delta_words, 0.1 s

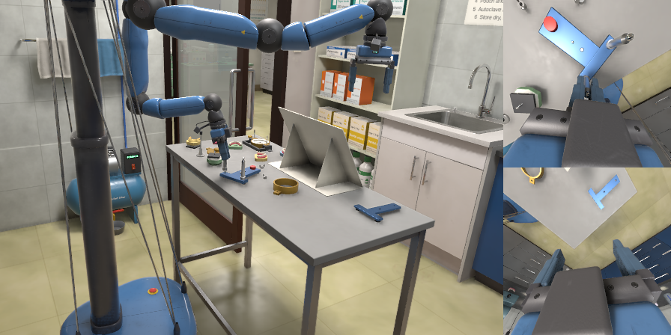R 362 196 1285, 0 100 0, 100 0 -5, 94. L -85 553 1652, 25 97 -6, -21 0 -98, 14. Base. Camera 648, 1 34 94, 100 -4 0

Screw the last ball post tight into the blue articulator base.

R right 0 L right 1 down 3 close 13 B500500500
